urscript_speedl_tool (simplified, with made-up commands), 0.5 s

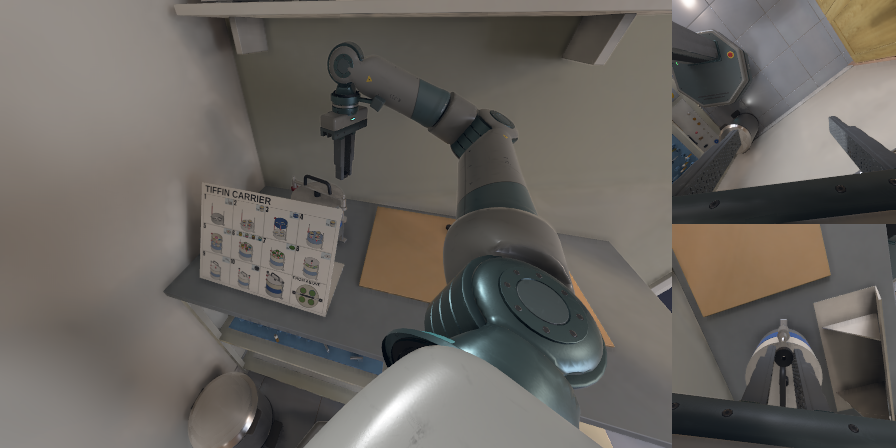R 23 318 585, 0 100 1, -67 1 -75, 24. L -497 267 -369, 0 100 0, -71 0 -70, 128. Base. Head -45 41. Camera 1461, 0 66 75, 100 0 0

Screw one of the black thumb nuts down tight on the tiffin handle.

right: speedl(in_tool([0.001, -0.002, 0.058, 0.00, 0.00, -0.02]), a=5)
right: rq_move(222)
left: speedl(in_tool([0.000, 0.000, 0.000, 0.00, 0.00, 0.00]), a=5)
left: rq_move(0)
set_base([0.000, 0.000, 0.000])
set_head([0.00, 0.00])
